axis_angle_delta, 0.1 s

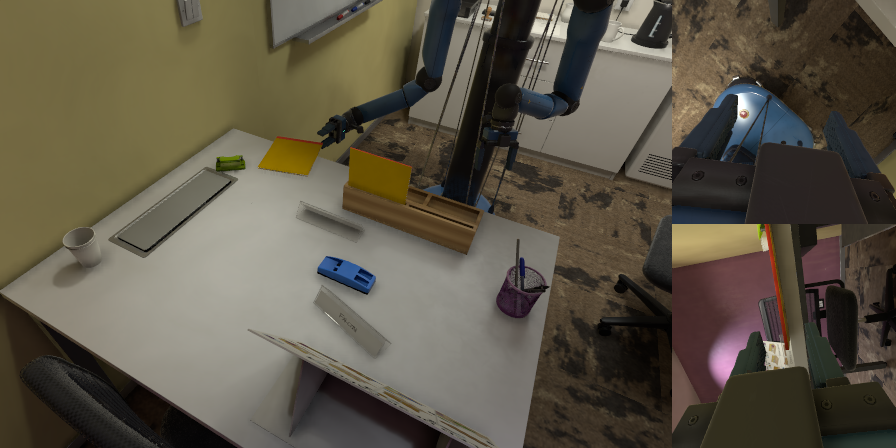R 412 -475 319, 99 -12 -2, -2 -2 -100, 45. L 322 135 380, 22 14 -97, 54 -84 0, 94. Base. Camera 1559 229 1144, -64 -35 -68, -51 86 3

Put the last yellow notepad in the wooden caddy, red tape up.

right position: -0.3 -0.7 -0.1; rotation: 0.34 -0.43 -0.84 2.3
left position: 0.0 0.0 0.0
base: 0.0 0.0 0.0
